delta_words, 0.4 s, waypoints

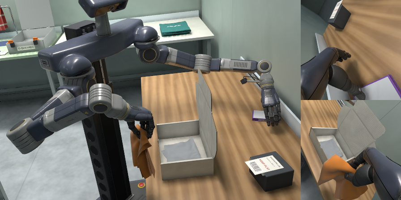R -89 594 879, 7 100 5, 80 -9 59, 0, tips 16 35 125, 21 51 126, 8 50 126, -13 47 121, -28 49 110. L 483 810 1247, 19 98 -4, 23 0 97, 96, tips 18 14 122, 21 -104 125, 4 -106 125, -13 -107 122, -28 -104 102. Base. Camera 860, -5 47 88, 99 10 0

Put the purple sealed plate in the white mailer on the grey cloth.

R right 0 cw 1t503537482i497478489m497489494r500500500l500500500 L right 10 away 70 tipnear 1 cw 4 tipright 4t499499501i500498500m500500499l500500500 B500500500
